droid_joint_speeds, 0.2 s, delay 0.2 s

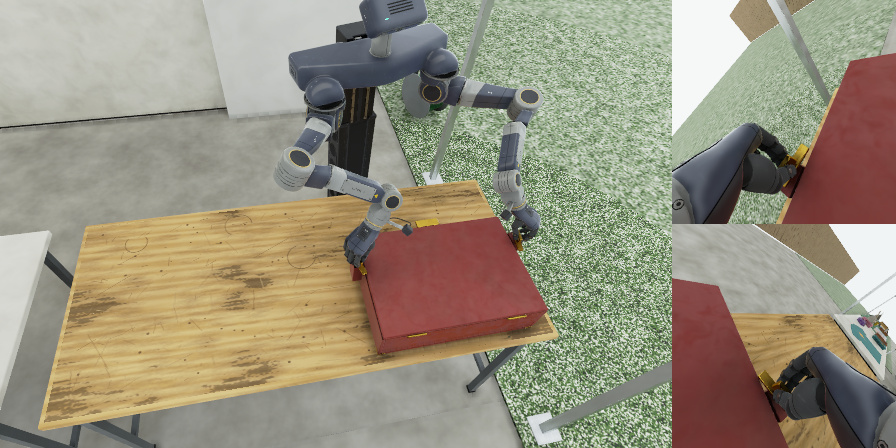R joints 36 96 -114 103 66 -93 139, 463 -248 162, 0 -1 -100, 35 -94 1, 3, tips 18 42 123, 20 62 126, 4 57 125, -12 53 120, -27 55 109. L joints 42 88 -106 83 51 -73 94, 594 289 161, 1 1 -100, -75 -66 -1, 2, tips 20 -42 124, 19 -62 126, 6 -56 125, -12 -50 119, -28 -54 109. Torso joints 613. Base. Camera 1043 -635 1262, -54 27 -80, 42 91 3

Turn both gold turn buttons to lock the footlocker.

[0.02, -0.01, -0.01, 0.01, -0.02, 0.01, 0.00, 0.92, 0.003, -0.034, 0.009, -0.002, 0.034, 0.006, -0.001, 0.021, 0.005, 0.000, 0.014, 0.001, 0.000, 0.016, 0.000, 0.03, 0.00, 0.00, -0.02, 0.00, 0.02, -0.04, 0.93, 0.006, 0.038, 0.011, -0.002, -0.034, 0.007, 0.003, -0.024, 0.006, 0.000, -0.020, 0.001, 0.000, -0.016, 0.000, 0.000, 0.000, 0.000, 0.00]
